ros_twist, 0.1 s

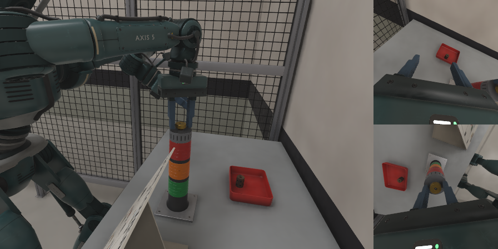R 557 -24 1030, 0 0 -100, -87 -50 0, 35. L 531 160 1037, 78 25 -58, 30 -96 -1, 78. Base. Camera 657 -506 1217, -16 92 -36, 98 19 5

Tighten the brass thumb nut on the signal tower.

right_twist: {linear: {x: 0.000, y: 0.000, z: 0.000}, angular: {x: 0.00, y: -0.03, z: 1.99}}
right_gripper: {position: 0.035}
left_twist: {linear: {x: 0.000, y: 0.000, z: 0.000}, angular: {x: 0.00, y: 0.00, z: 0.00}}
left_gripper: {position: 0.078}
cmd_vel: {linear: {x: 0.000, y: 0.000}, angular: {z: 0.00}}
